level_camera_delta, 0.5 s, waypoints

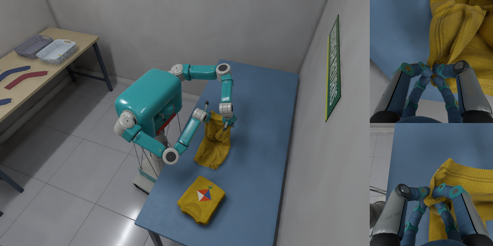R 99 1189 1099, 25 74 62, 47 47 -75, 6, tips 0 -10 120, 8 0 119, 0 10 119, -9 0 120. L 252 1188 1031, 26 93 26, -88 34 -33, 5, tips 0 10 118, 6 0 117, 0 -8 118, -10 0 119. Base. Camera 1383, -3 75 66, 100 4 0

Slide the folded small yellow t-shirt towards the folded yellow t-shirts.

R487517467504500499494t500522482i469500472m500468472r532500470 L486517468499499499496t500481486i474500476m500529474r530500474 B500500500
